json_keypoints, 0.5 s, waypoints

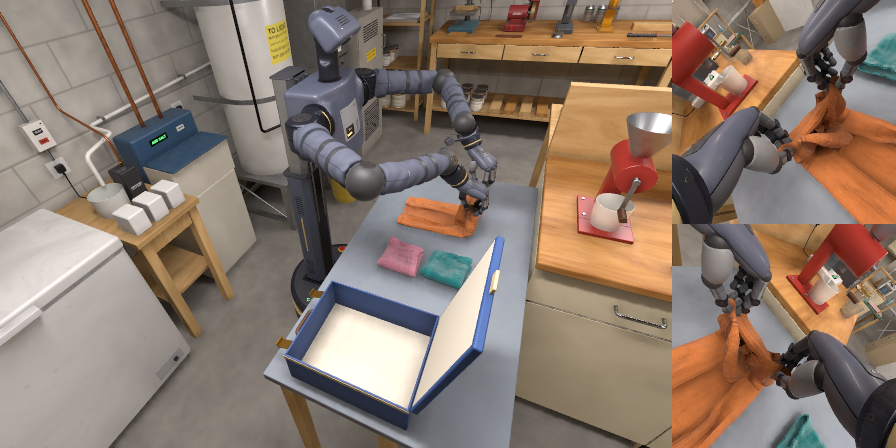R 571 -68 127, 0 5 -100, 91 40 2, 2, tips 16 40 122, 21 57 124, 4 59 124, -13 55 121, -27 57 110. L 571 72 127, 0 -5 -100, -91 41 -2, 1, tips 16 -41 123, 21 -57 125, 4 -57 125, -13 -53 122, -27 -55 109. Base. Camera 637 -1046 854, -39 66 -64, 89 45 -9
{"right": {"points": [570.9, -74.2, 246.4, 561.0, -72.3, 126.3, 581.6, -63.2, 126.8], "thumb": [16.3, 40.4, 122.1], "index": [20.6, 57.1, 124.3], "middle": [3.9, 58.6, 124.2], "ring": [-12.9, 54.9, 121.4], "little": [-27.2, 56.7, 109.5]}, "left": {"points": [570.9, 78.0, 247.2, 561.2, 75.8, 127.1, 580.4, 67.3, 127.6], "thumb": [16.1, -40.8, 122.7], "index": [21.1, -56.8, 124.7], "middle": [3.9, -56.7, 124.6], "ring": [-12.8, -52.6, 122.0], "little": [-27.4, -55.1, 109.3]}, "base": [0.0, 0.0, 0.000]}

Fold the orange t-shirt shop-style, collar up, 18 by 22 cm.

{"right": {"points": [517.9, -74.9, 250.8, 508.7, -72.5, 130.7, 527.0, -64.4, 131.1], "thumb": [16.2, 42.1, 121.6], "index": [20.3, 56.0, 124.3], "middle": [4.0, 58.9, 124.7], "ring": [-12.9, 55.4, 121.3], "little": [-27.1, 56.6, 109.5]}, "left": {"points": [518.4, 77.6, 250.7, 508.7, 75.4, 130.7, 527.2, 67.1, 131.1], "thumb": [16.1, -43.1, 121.9], "index": [20.9, -54.1, 123.7], "middle": [4.0, -56.6, 124.3], "ring": [-12.8, -53.0, 121.9], "little": [-27.3, -55.8, 109.3]}}
